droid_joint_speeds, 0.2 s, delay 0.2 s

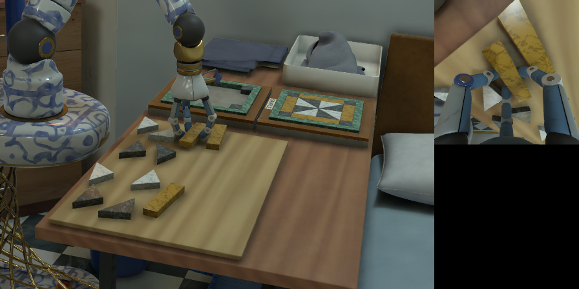R joints -66 37 -65 125 51 44 31, 433 79 34, 7 0 -100, 45 -89 3, 36, tips 0 -23 146, 27 16 147, -21 11 145. Torso joints 466. Base. Camera 831 -1498 723, -19 90 -40, 97 24 7

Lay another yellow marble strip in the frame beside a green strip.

[-0.42, 0.05, -0.27, -0.22, -0.11, 0.31, 0.37, 0.85, 0.000, 0.000, 0.000, 0.000, 0.000, 0.000, 0.000, 0.000, 0.000, 0.001, 0.000, 0.000, 0.00]
